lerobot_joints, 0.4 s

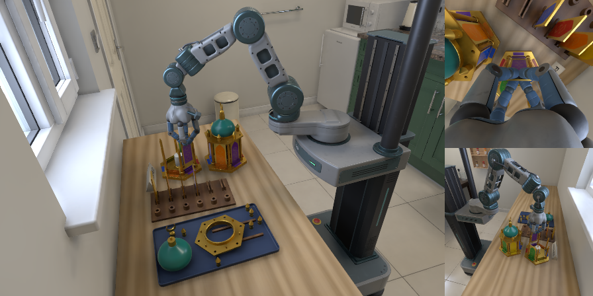R joints 21 -4 20 107 0 54 -2, 572 -172 166, 0 0 -100, 96 -27 0, 5, tips 0 -12 156, 12 0 156, 0 12 156, -12 0 156. Torso joints 583. Base. Camera 664 800 730, -20 -82 -54, -96 28 -7
{"j1.pos": 21.1, "j2.pos": -3.6, "j3.pos": 19.8, "j4.pos": 106.6, "j5.pos": -0.3, "j6.pos": 53.8, "j7.pos": -2.0, "grip.pos": 3, "thumb_x.pos": 0.0, "thumb_y.pos": -12.4, "thumb_z.pos": 156.0, "index_x.pos": 12.3, "index_y.pos": 0.0, "index_z.pos": 156.0, "middle_x.pos": 0.0, "middle_y.pos": 12.0, "middle_z.pos": 155.9, "ring_x.pos": -11.9, "ring_y.pos": 0.0, "ring_z.pos": 156.1, "t1.pos": 582.5, "forward.pos": 0.0, "left.pos": 0.0, "turn_left.pos": 0.0}

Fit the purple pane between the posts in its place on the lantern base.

{"j1.pos": 21.5, "j2.pos": -3.5, "j3.pos": 21.8, "j4.pos": 106.1, "j5.pos": -0.1, "j6.pos": 52.2, "j7.pos": -2.8, "grip.pos": 0, "thumb_x.pos": 0.0, "thumb_y.pos": 0.6, "thumb_z.pos": 148.8, "index_x.pos": -8.4, "index_y.pos": 0.0, "index_z.pos": 143.2, "middle_x.pos": 0.0, "middle_y.pos": -7.6, "middle_z.pos": 143.2, "ring_x.pos": 8.5, "ring_y.pos": 0.0, "ring_z.pos": 143.3, "t1.pos": 582.6, "forward.pos": 0.0, "left.pos": 0.0, "turn_left.pos": 0.0}
